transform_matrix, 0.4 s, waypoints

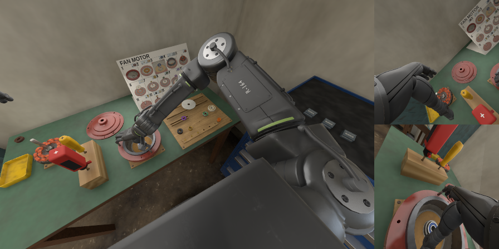R 466 60 57, 3 5 -100, 56 83 6, 81, tips 13 -31 89, 18 112 88, 3 111 91, -10 111 88, -26 105 71. L 502 271 351, 0 0 -100, -100 0 0, 81, tips 13 10 103, 18 -89 104, 3 -90 105, -11 -90 102, -24 -88 86. Base. Camera 119 -32 569, 53 -27 -80, -46 -89 0
right matrix: -0.828 0.560 0.033 0.466 0.561 0.826 0.049 0.060 0.000 0.059 -0.998 0.057; gripper: 0.081; thumb: 0.013 -0.031 0.089; index: 0.018 0.112 0.088; middle: 0.003 0.111 0.091; ring: -0.010 0.111 0.088; little: -0.026 0.105 0.071
left matrix: 0.001 -1.000 -0.002 0.502 -1.000 -0.001 0.000 0.271 0.000 0.002 -1.000 0.351; gripper: 0.081; thumb: 0.013 0.010 0.103; index: 0.018 -0.089 0.104; middle: 0.003 -0.090 0.105; ring: -0.011 -0.090 0.102; little: -0.024 -0.088 0.086
base: 0.000 0.000 0.000

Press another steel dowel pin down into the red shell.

right matrix: -0.828 0.560 0.030 0.463 0.561 0.827 0.043 0.059 0.000 0.053 -0.999 0.046; thumb: 0.013 -0.032 0.089; index: 0.018 0.107 0.092; little: -0.026 0.106 0.070
